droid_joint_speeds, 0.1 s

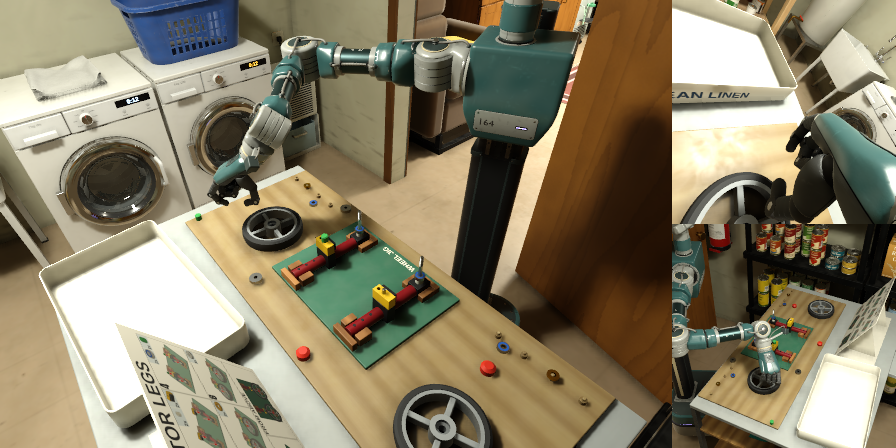R joints 77 85 -83 107 50 -86 93, 470 -492 100, 0 0 -100, 39 -92 0, 22, tips 17 21 106, 17 72 108, 7 44 74, -10 41 66, -22 40 59. Torso joints 684. Base. Camera 1060 118 703, -67 -39 -64, -47 88 -5

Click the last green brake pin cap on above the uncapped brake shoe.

[-0.12, -0.01, 0.04, -0.70, 0.10, 0.20, -0.02, 0.78, 0.000, 0.000, 0.000, 0.000, 0.000, 0.000, 0.000, 0.000, 0.000, 0.000, 0.000, 0.000, 0.000, 0.000, 0.000, 0.000, 0.000, 0.000, 0.00]
